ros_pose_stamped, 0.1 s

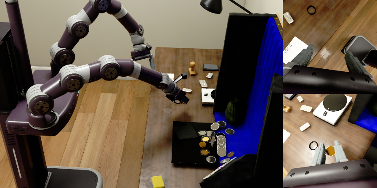R 669 133 81, 49 45 -75, 67 -74 0, 29. L 458 314 113, 22 -37 -90, -87 -49 -1, 94. Camera 616 -1514 1285, -8 81 -58, 100 9 -1
right_pose: {position: {x: 0.6692, y: 0.1334, z: 0.0809}, orientation: {x: -0.873, y: -0.338, z: -0.329, w: 0.128}}
right_gripper: {position: 0.0286}
left_pose: {position: {x: 0.4579, y: 0.3143, z: 0.1127}, orientation: {x: 0.842, y: -0.491, z: 0.194, w: 0.109}}
left_gripper: {position: 0.0940}

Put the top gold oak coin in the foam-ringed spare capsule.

right_pose: {position: {x: 0.6541, y: 0.1831, z: 0.0686}, orientation: {x: -0.855, y: -0.375, z: -0.328, w: 0.144}}
right_gripper: {position: 0.0268}
left_pose: {position: {x: 0.4579, y: 0.3141, z: 0.1128}, orientation: {x: 0.842, y: -0.492, z: 0.194, w: 0.109}}
